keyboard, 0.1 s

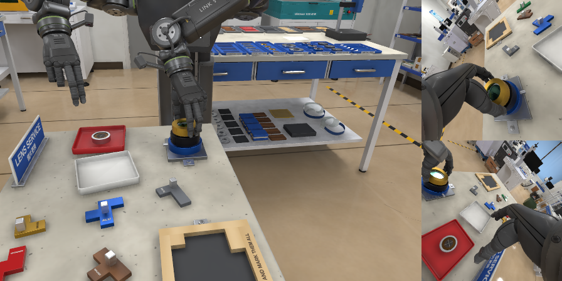R -279 237 642, 1 100 0, 48 0 -88, 81, tips 12 -10 103, 20 88 105, 5 90 106, -8 34 56, -18 33 50. L -48 314 658, 0 100 0, -53 0 85, 64, tips 13 -1 105, 20 -77 106, 5 -77 105, -8 -33 55, -18 -33 50. Base. Camera 381, 2 47 88, 100 -3 0

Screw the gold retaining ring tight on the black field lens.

L> d1 r1 s1 q2 x20 thumb 0 -5 0 index 0 4 0 middle 0 4 0
